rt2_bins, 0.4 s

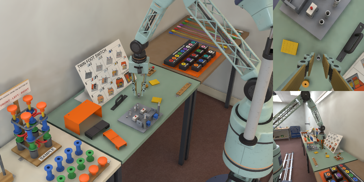R 743 51 48, -1 0 -100, 88 48 -1, 30. Base. Camera -326 1623 1443, 46 -66 -59, -82 -57 1

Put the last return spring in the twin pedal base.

0 128 128 124 127 127 126 211 128 128 128
